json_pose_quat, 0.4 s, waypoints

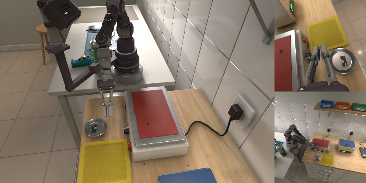R 222 -361 109, 53 -57 -63, -74 -68 0, 4. Camera 528 -617 526, -45 61 -65, 80 60 0
{"arm": {"position": [0.222, -0.361, 0.109], "rotation": [0.171, 0.827, -0.364, 0.393], "gripper": 0.004}}

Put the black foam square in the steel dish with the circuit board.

{"arm": {"position": [0.316, -0.313, 0.122], "rotation": [0.086, 0.905, -0.219, 0.355], "gripper": 0.022}}
